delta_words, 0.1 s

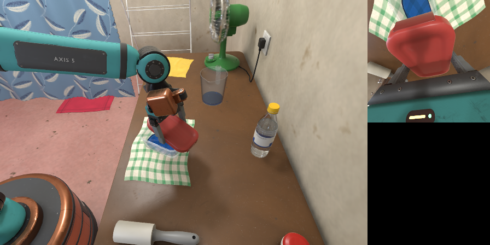R -60 471 454, 17 98 -13, 61 0 79, 97. Camera 601, -4 70 72, 100 5 0

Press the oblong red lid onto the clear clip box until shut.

R left 31 down 9 away 25 tipaway 1 ccw 8 tipleft 2 close 10
